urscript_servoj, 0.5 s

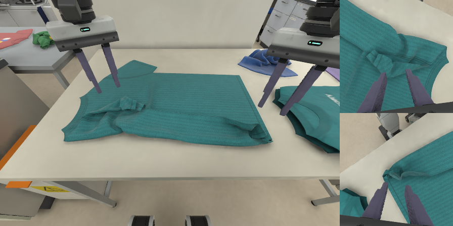R joints 137 50 -124 104 -55 95 -94, 390 -269 933, -15 1 -99, 66 75 -9, 40. L joints 131 31 -124 87 -52 86 -105, 478 190 933, -6 -2 -100, -54 84 2, 45. Torso joints 213. Base. Head 0 49. Camera 148 0 1179, 66 0 -75, 0 -100 0
servoj([2.3973, 0.8775, -2.1578, 1.8101, -0.9617, 1.6517, -1.6384]) # right
rq_move(176) # right
servoj([2.2923, 0.5433, -2.1603, 1.5116, -0.9027, 1.5028, -1.8279]) # left
rq_move(166) # left
set_torso([0.213])
set_base([0.000, 0.000, 0.0000])
set_head([0.0007, 0.8496])

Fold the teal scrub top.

servoj([2.4423, 0.9389, -2.1797, 1.9219, -1.0034, 1.6055, -1.2560]) # right
servoj([2.3334, 0.5243, -2.2019, 1.5939, -0.9126, 1.4135, -1.5239]) # left
set_base([0.000, 0.000, -0.0002])
